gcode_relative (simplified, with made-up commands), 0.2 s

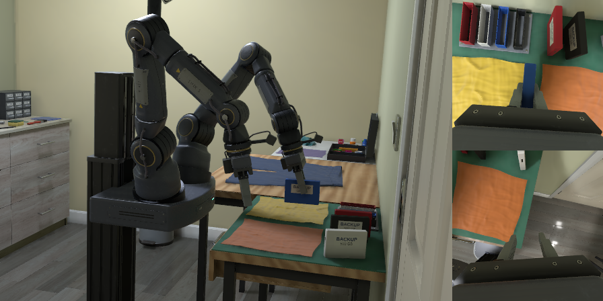R 375 -331 952, 20 6 -98, 30 -95 0, 46. L 486 19 913, 33 1 -94, 2 -100 0, 19. Base. Camera 654 -1681 1305, -24 96 -16, 97 25 5

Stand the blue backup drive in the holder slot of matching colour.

T2 G91 G1 X39.5 Y21.3 Z0.7 A0.0 B-1.0 C0.2 S0.0
